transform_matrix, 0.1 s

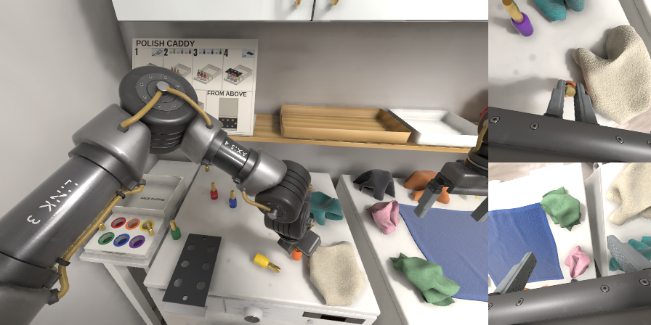R 492 -413 220, 0 0 -100, 0 100 0, 110. L 486 -107 69, 33 -28 -90, -65 -76 0, 15. Base. Head 6 34. Camera 139 8 568, 82 8 -57, 10 -100 0
right matrix: -1.000 0.000 -0.001 0.492 0.000 1.000 0.000 -0.413 0.001 0.000 -1.000 0.220; gripper: 0.110
left matrix: 0.686 -0.648 0.331 0.486 -0.585 -0.762 -0.279 -0.107 0.433 -0.002 -0.902 0.069; gripper: 0.015
base: 0.000 0.000 0.000
head: 0.099 0.600

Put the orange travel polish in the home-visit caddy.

right matrix: -1.000 0.000 0.000 0.491 0.000 1.000 0.000 -0.413 0.000 0.000 -1.000 0.220
left matrix: 0.686 -0.648 0.330 0.485 -0.585 -0.761 -0.279 -0.105 0.432 -0.001 -0.902 0.097; gripper: 0.013
